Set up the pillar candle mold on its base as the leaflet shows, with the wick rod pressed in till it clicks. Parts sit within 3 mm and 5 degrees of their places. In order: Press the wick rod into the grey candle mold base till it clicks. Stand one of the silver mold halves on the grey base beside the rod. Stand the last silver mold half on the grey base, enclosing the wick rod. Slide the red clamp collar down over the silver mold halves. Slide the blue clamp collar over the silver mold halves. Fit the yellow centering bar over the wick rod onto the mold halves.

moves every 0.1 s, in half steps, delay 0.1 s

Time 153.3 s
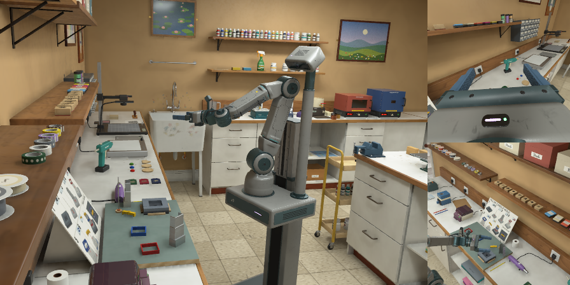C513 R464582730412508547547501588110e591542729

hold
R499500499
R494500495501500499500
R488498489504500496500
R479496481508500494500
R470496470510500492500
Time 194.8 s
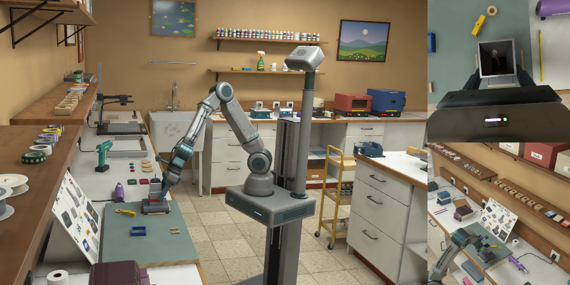C513 R450663670455588488476501597073e516551727

R546452512
R547450510
R550450507500500500505
R543456479500502500500
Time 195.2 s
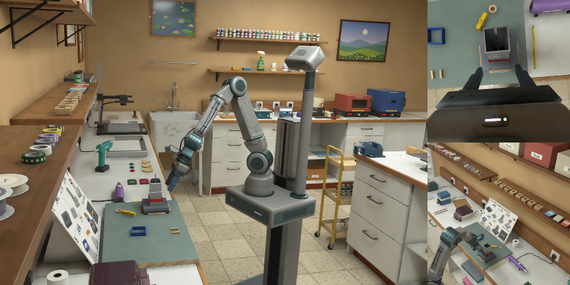C513 R460652672454588488476501597078e533543728

R528464445
R503484416501502499500
R480506406501504499500
R465524404500504500500
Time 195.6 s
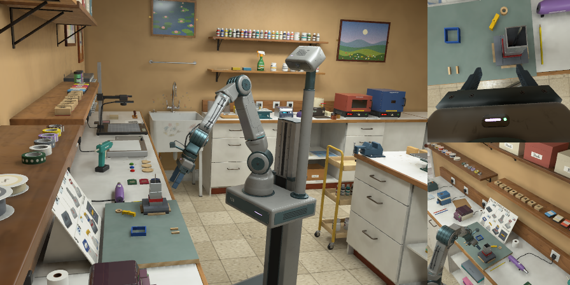C513 R462648656455588489478500598078e527545723

R461530406500504500500e401552454
R461530408e410556448
R457532410499502501500e423558442
R457534410500504503500
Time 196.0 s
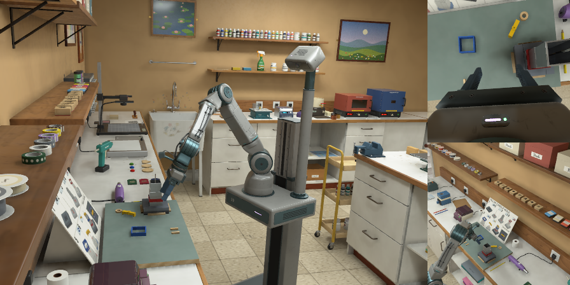C513 R453655636455589491481500598078e508557711

R459534411
R457536413499502501500
R456538414499502501500
R461538427
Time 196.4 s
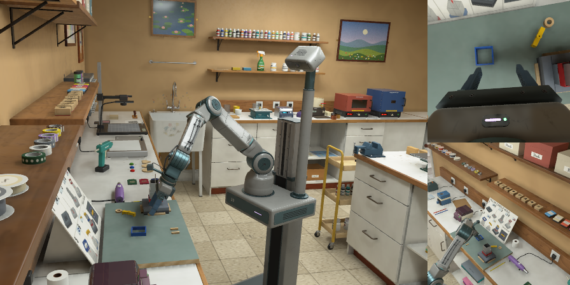C513 R443664614454589492483500599078e497572696

R469536442
R480522468499500501500
R491508489
hold
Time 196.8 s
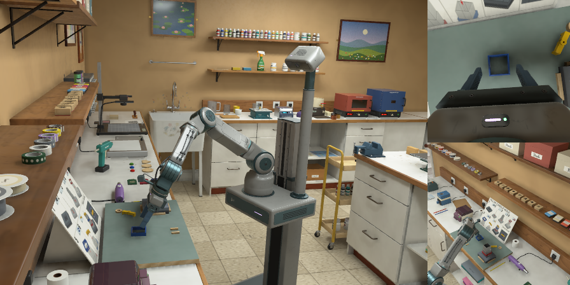C513 R440668609454589493483500599078e494579688

hold
hold
hold
R497518500
R493536499e486524495
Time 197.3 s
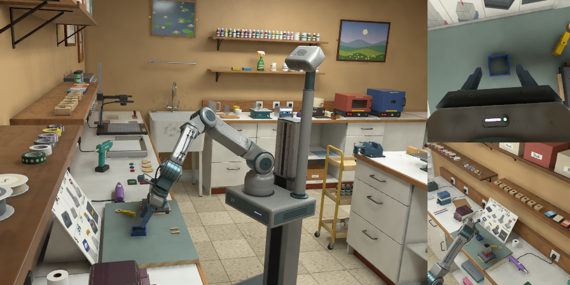C513 R439670609454588492483500599078e493580688

R490544499
R490538499
R496522499
hold
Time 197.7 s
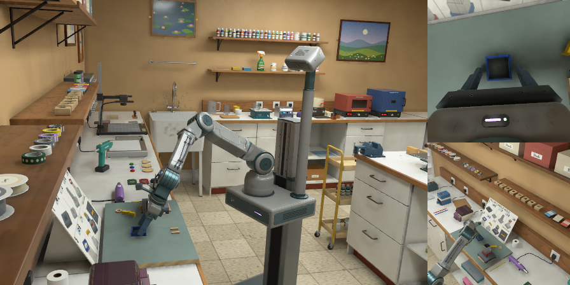C513 R438677608454588492483500599078e491585687

R499500501
R499500501499502499460
R500500500499502499460
R500500500500500500460
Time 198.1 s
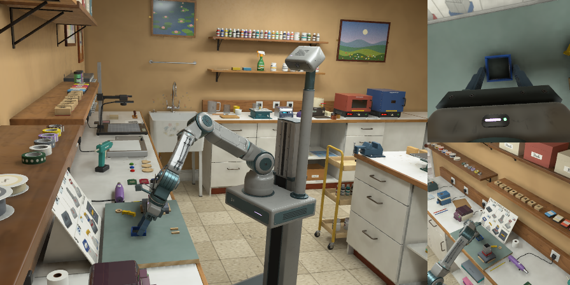C513 R437678608454589492484501599057e490585687

R500498500501500501490
R500498500500500500490
R500500500500500500490
hold
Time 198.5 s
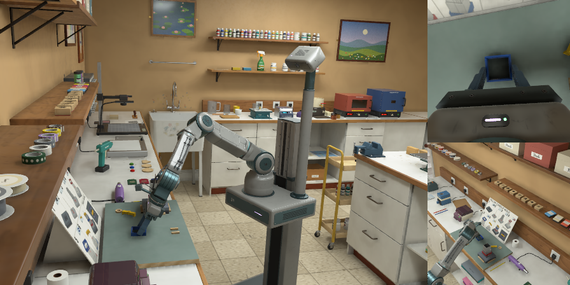C513 R437677608454588492484500599057e491585687

hold
hold
hold
hold
R501466501
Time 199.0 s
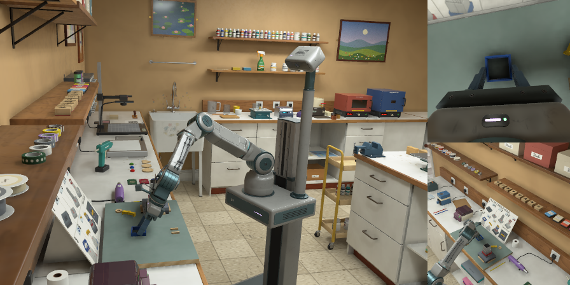C513 R437677608454589493484500599057e491585687

R502432504500498500500
R502408513
R503400524500498500500e518452543
R503398538
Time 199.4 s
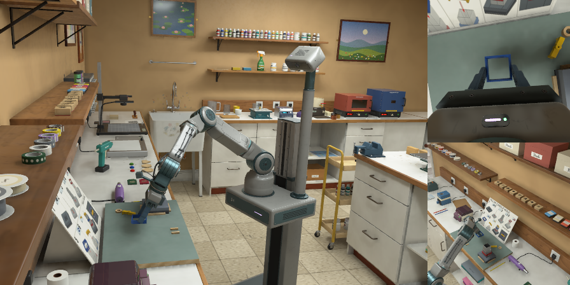C513 R438660611454588492483500598057e494576693

R505404554500498497500
R508416569500496497500
R508426580
R509438592500498500500
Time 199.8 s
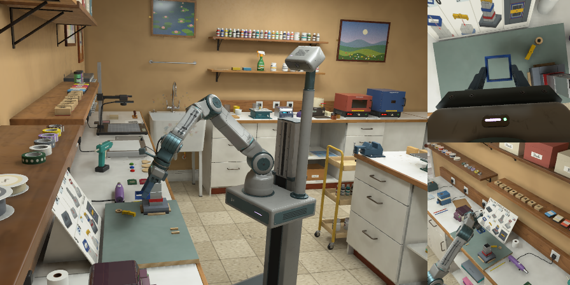C513 R439641625455589490481501598057e502563707

R509450597500496500500
R511462601e549454580
R512468606501498499500
R511478607500496497500
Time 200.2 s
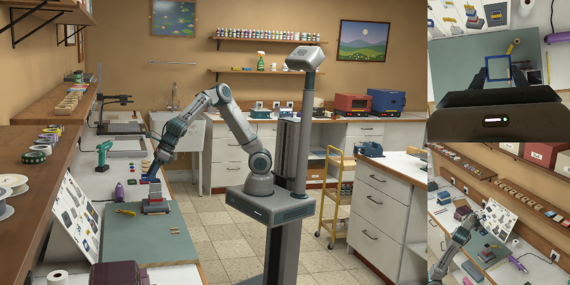C513 R442631647454588489478501598057e514552724

R511490607
R509516594501498499500
R506544570501498499500
R503560535
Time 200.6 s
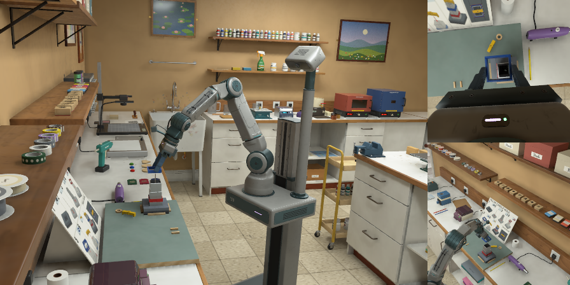C513 R444634667455589488476501597057e524547734

R502560513
R501538501
hold
hold
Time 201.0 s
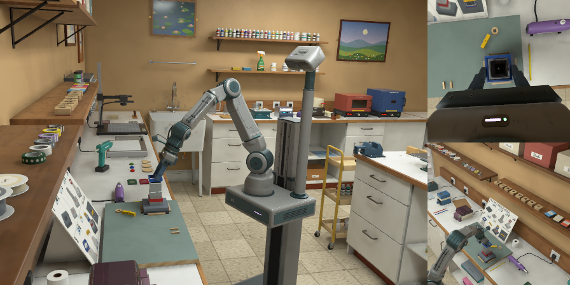C513 R444643669456589488476501597057e521548734

R500500500
hold
R501506501500500503500
R504510501
R504512498500500503500
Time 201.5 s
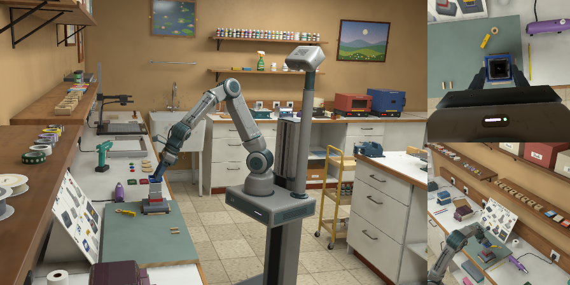C513 R444644669455588488476501597057e522548733

R503514500
R501518501501500501500
R503524500
R501536499
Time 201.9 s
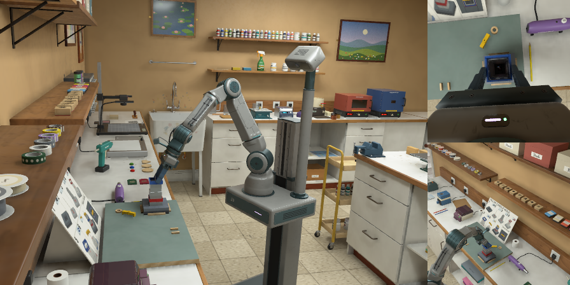C513 R445647669453588489476500597057e521549731

R500544500
R500538500
R503526500
R503514500
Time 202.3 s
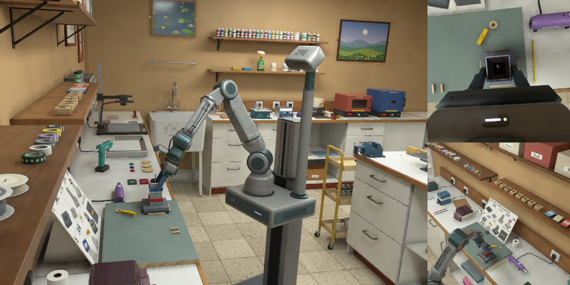C513 R444655669453588489476500597057e517550729

hold
hold
R499500499500500500500
hold
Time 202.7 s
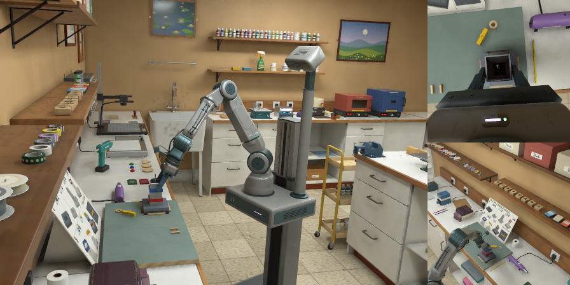C513 R444655669453587488476500597057e517550729

hold
hold
R500500500
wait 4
R500500500500500500516
hold
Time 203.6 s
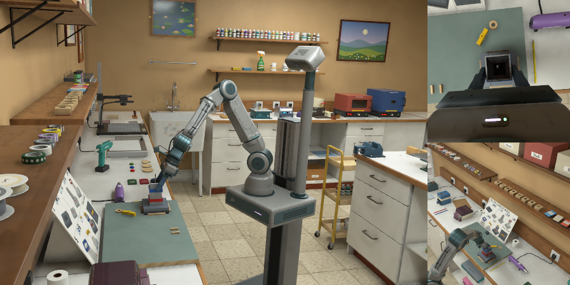C513 R444655668453587489476500597057e517550729

hold
hold
R500488500
R503466500500500497500
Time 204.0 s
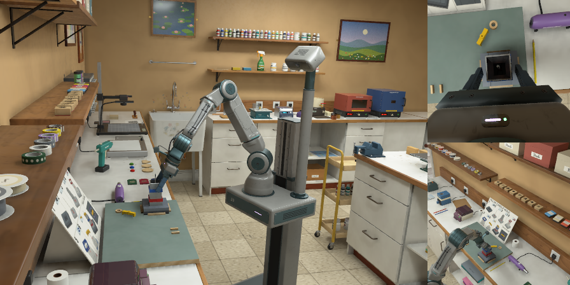C513 R444655668453587489476500597073e518550729

R504446501
R501434501
R496424496500506500500
R490416491500516500500
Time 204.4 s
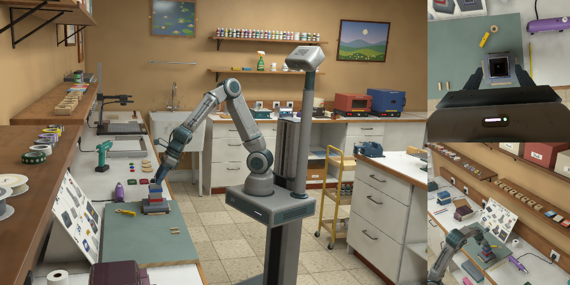C513 R445642669454588489477500597073e525547732

R476432476500526500461
R457466453500532500500
R443506438501534499500
R441540434501530499500e405558441
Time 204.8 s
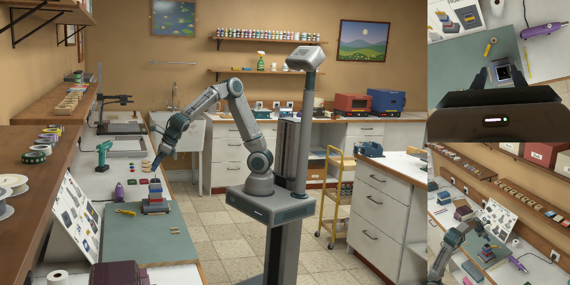C513 R438631661453588498497500600034e516551724

R447564439500528500500e411564438
R454582450499528501500e425564434
R465594461499526501500e439562439
R477602474500524500500e449560446
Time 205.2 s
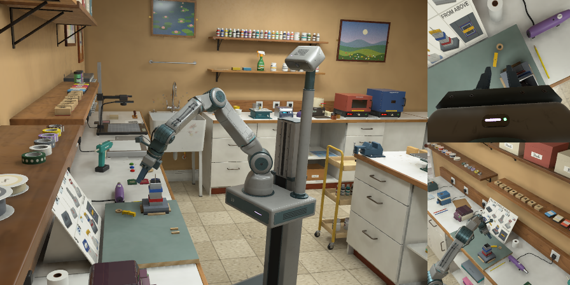C513 R427646649455589508518500598034e499565711

R487600485500522500500e460552455
R493588493499518501500e469542466
R499560499499512501500e481528480
R500526500
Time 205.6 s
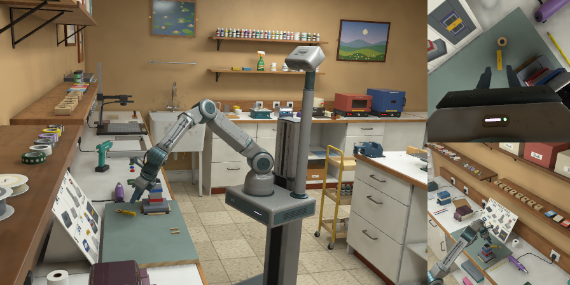C513 R424666646457589515533500594034e492574703

hold
hold
R496518504
R492534506
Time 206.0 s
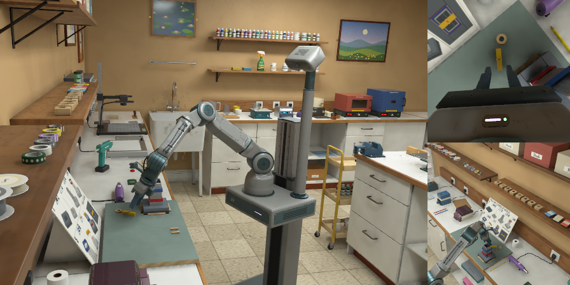C513 R424668646457589515534501594034e491575703

R489540506
R492536503500498500500
R496522502
hold
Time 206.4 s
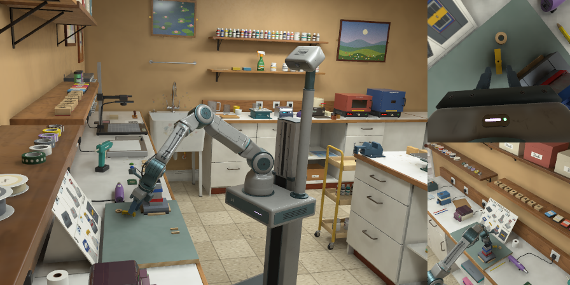C513 R422676647457589515533500594034e489579702

hold
R501500501500500500466
hold
hold
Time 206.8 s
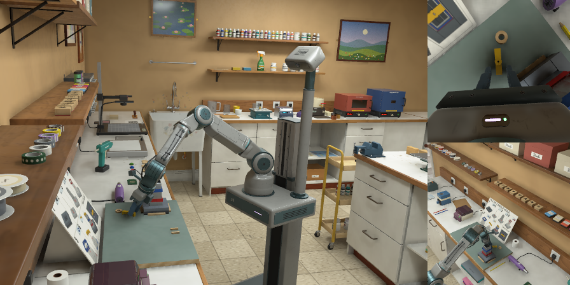C513 R422676647457589515533500594014e489579702

hold
hold
hold
R500474500500508500500
R501448501500518500500
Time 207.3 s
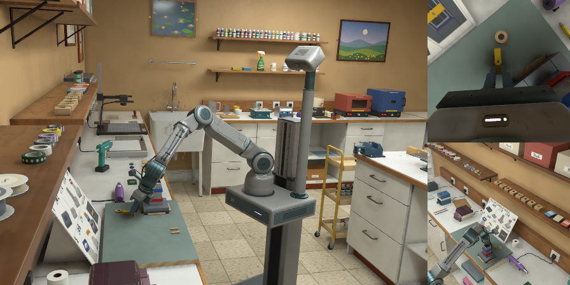C513 R422674647457589516536500593013e490578702

R504430504500526500500
R507426507500534500500
R508424510500536500500e515484492
R512426511503536500500e512488492
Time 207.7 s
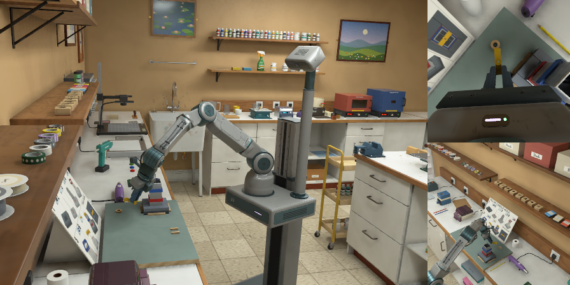C513 R424659649462589525556500583013e494573700

R515430513501538501500
R519434515500538500500
R525436520500536500500
R531436525500536500500
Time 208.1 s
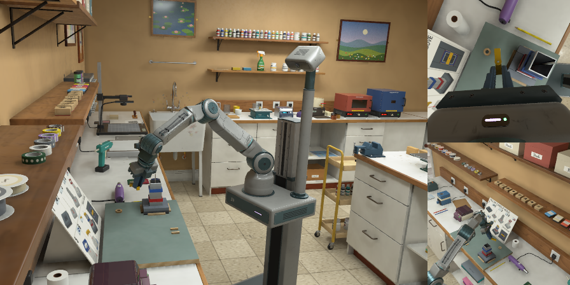C513 R428644652470589535577500564013e498569699

R543446530500538500500
R549456536500538500500
R547468534501536499500
R543476530501534499500
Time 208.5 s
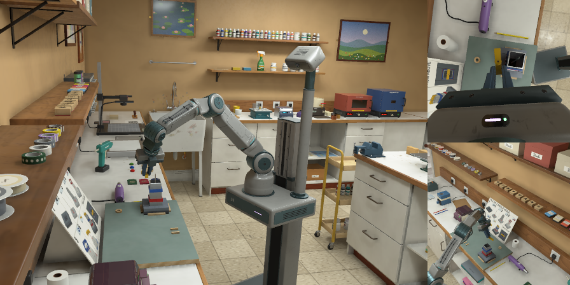C513 R438634659481589542591501540013e503563701

R540490528501530499500
R537498528500524500500
R522500517500512500500
R507500507
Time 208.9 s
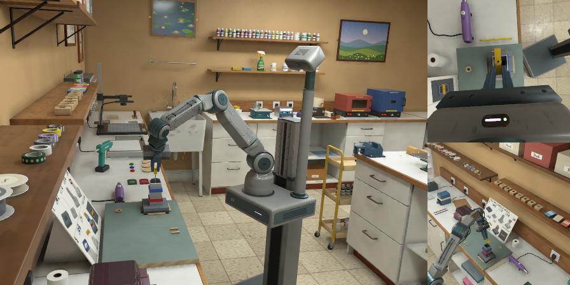C513 R445632664489589544597500524013e507559703

hold
hold
R500508497
R498516496
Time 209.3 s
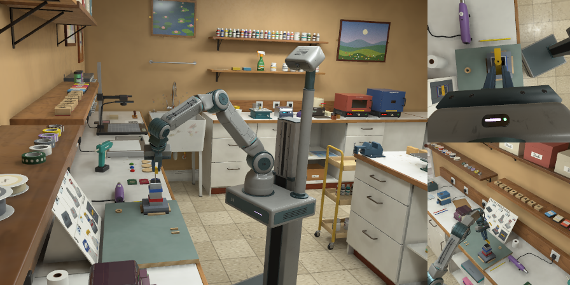C513 R445634664489589544597500524013e507560703

R497520497
R499520499
R500522500e489508503
R500526500
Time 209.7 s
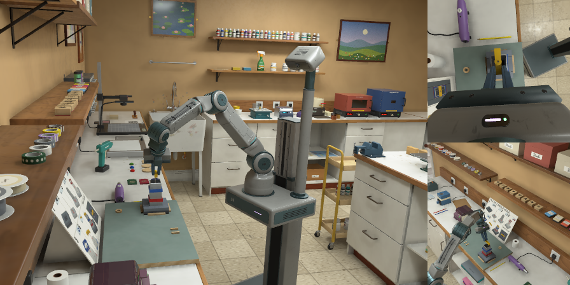C513 R445638664489589545597500524013e505561703

R500530497
R500530497
R500526497499500501500
R500520497
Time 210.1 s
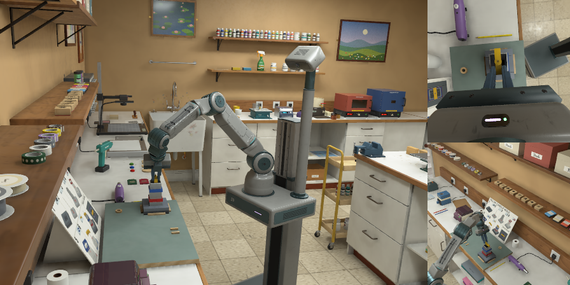C513 R445644664489589545597500524013e503563702

R501510499
hold
hold
R500500497500500500511
hold
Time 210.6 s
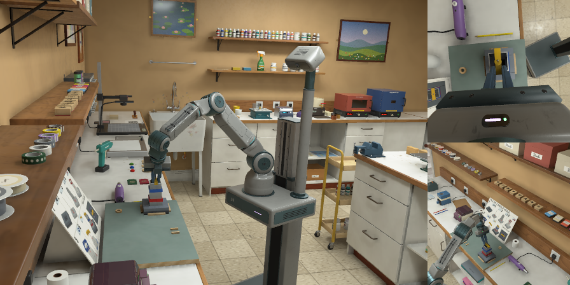C513 R445645664488589545597501524013e503563702

R500500500
hold
R500496500
R504476487
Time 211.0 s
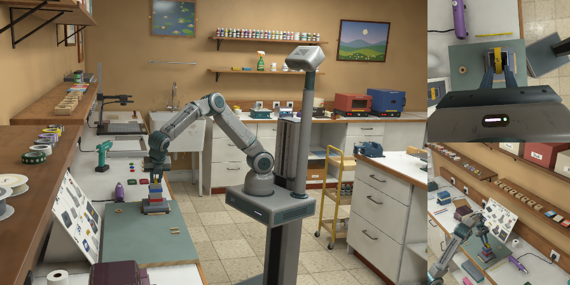C513 R445645664488589545597501524024e503563702

R506450473500500500540
R511430461500500500540
R513424453500500500540
R512432454500500500525
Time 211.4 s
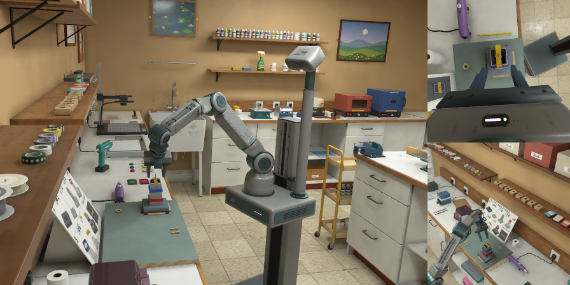C513 R446634657488589544597501524077e506562698

R511446461
R506470478
hold
hold
